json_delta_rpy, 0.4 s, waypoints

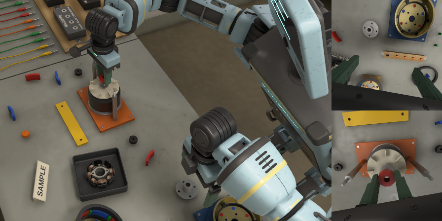R 563 -362 141, 0 -1 -100, 27 -96 1, 30. L 486 112 217, 1 -1 -100, 0 100 -1, 110. Base. Camera 810 479 1029, -32 -56 -76, -91 40 9

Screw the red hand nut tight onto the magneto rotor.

{"right": {"position": {"x": 0.9, "y": 0.4, "z": -8.5}, "rotation": {"roll": -0.1, "pitch": 0.0, "yaw": 0.0}, "grip": 0.14}, "left": {"position": {"x": 0.0, "y": 0.1, "z": 0.3}}}
